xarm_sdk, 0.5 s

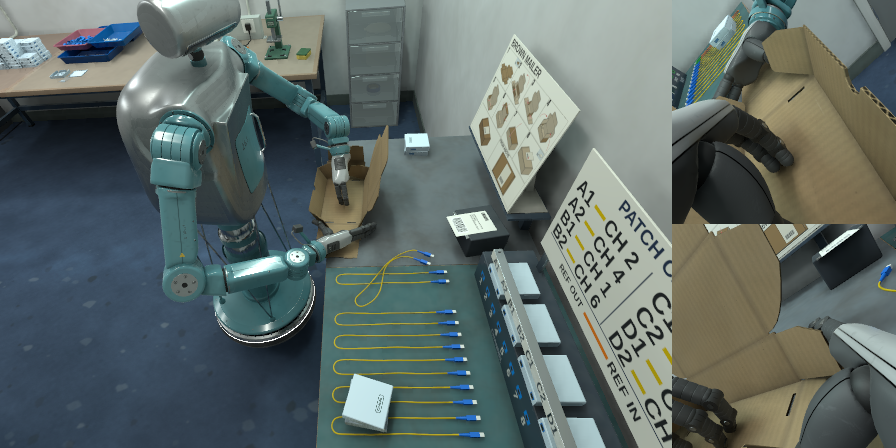R 401 -126 826, 8 98 -20, 100 -9 -4, 96, tips 13 -36 107, 26 146 94, 4 147 108. L 401 -2 817, 8 -1 -100, -8 100 -2, 60, tips 12 -6 124, 21 -78 125, 4 -84 125. Base. Camera 456 -878 1621, -7 68 -73, 100 2 -7
right.set_servo_cartesian([401.1, -126.4, 826.0, -169.1, -78.5, 74.3])
right.set_gripper_position(850)
right.move_thumb(13.4, -36.2, 106.5)
right.move_index(25.9, 145.6, 93.9)
right.move_middle(4.4, 146.8, 108.3)
left.set_servo_cartesian([401.5, -1.5, 817.0, -179.1, 4.6, -175.2])
left.set_gripper_position(529)
left.move_thumb(12.3, -5.9, 123.7)
left.move_index(20.6, -77.6, 124.8)
left.move_middle(4.1, -83.6, 125.5)
base.move(0.0, 0.0, 0.0)

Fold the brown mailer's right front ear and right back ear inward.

right.set_servo_cartesian([387.1, -105.0, 825.7, -171.5, -78.2, 78.6])
right.set_gripper_position(846)
right.move_thumb(13.6, -36.0, 106.7)
right.move_index(29.9, 143.7, 95.8)
right.move_middle(4.4, 146.3, 108.8)
left.set_servo_cartesian([400.3, -0.2, 803.1, -180.1, 4.1, -175.0])
left.set_gripper_position(525)
left.move_thumb(15.3, -10.7, 124.5)
left.move_index(20.7, -85.3, 125.0)
left.move_middle(4.2, -83.6, 125.0)
base.move(-0.1, -0.1, 0.0)
